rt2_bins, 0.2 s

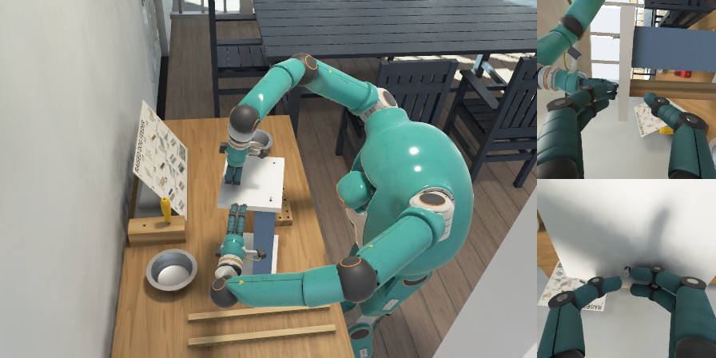R 522 -7 392, 15 -19 -97, 9 98 -18, 10, tips 0 -14 129, 12 13 130, -12 12 130. L 508 135 368, -22 -98 0, 0 0 -100, 49, tips 0 33 145, 12 -33 147, -12 -32 147. Base. Camera 566 958 1283, -11 -72 -68, -99 12 4

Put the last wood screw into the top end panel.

0 128 128 128 128 128 128 229 128 128 128 128 129 129 128 128 129 128 128 128 128 128 128 156 128 128 128 128 128 128 128 128 128 128 128 128
